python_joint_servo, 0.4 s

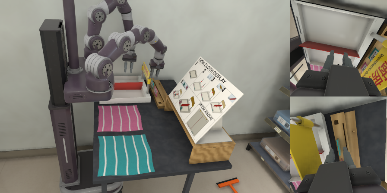R joints -37 58 13 55 15 49 -57, 481 188 124, -3 23 -97, 100 -7 -5, 30. L joints 17 7 36 121 16 22 54, 297 236 142, -7 -13 -99, 99 -8 -6, 30. Torso joints 743. Base. Camera -5 -1104 767, 27 81 -52, 96 -26 9
right.servo_j([-0.653, 1.006, 0.227, 0.956, 0.263, 0.852, -1.003])
right.gripper.move(0.030)
left.servo_j([0.290, 0.130, 0.627, 2.113, 0.275, 0.386, 0.942])
left.gripper.move(0.030)
torso.move(0.743)
base.move(0.000, 0.000, 0.000)

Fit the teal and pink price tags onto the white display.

right.servo_j([-0.653, 1.056, 0.245, 0.938, 0.276, 0.802, -1.023])
